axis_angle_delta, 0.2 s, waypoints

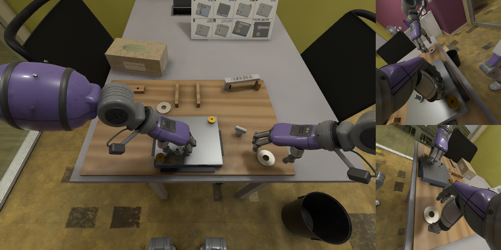R 358 -239 797, 0 0 -100, 50 87 0, 70, tips 15 5 124, 24 89 126, 7 89 125, -10 40 66. L 365 30 794, -1 -3 -100, -1 100 -3, 29, tips 15 -24 124, 24 -68 126, 6 -68 126, -10 -41 60. Base. Head 0 58. Camera 170 0 1246, 53 0 -85, 0 -100 0

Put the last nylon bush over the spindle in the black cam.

right position: 0.0 0.0 0.0; rotation: -0.13 -0.40 -0.91 0.6; gripper: 7.0; thumb: 0.0 0.0 0.0; index: 0.0 0.0 0.0; middle: 0.0 0.0 0.0; ring: 0.0 0.0 0.0
left position: 0.0 0.0 0.0; gripper: 3.2; thumb: 0.0 0.3 0.0; index: 0.0 -0.1 0.0; middle: 0.0 -0.1 0.0; ring: 0.0 0.1 0.4
base: 0.0 0.0 0.0
